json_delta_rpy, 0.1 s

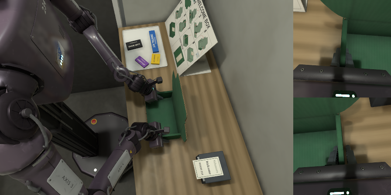R 417 -159 821, 55 -4 -84, -4 -100 1, 20. L 427 66 823, 55 -1 -83, -4 -100 -2, 9. Base. Camera 322 -374 1775, 3 42 -91, 99 -14 -3

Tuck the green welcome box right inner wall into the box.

{"right": {"grip": 0.22}, "left": {"grip": 0.00}}
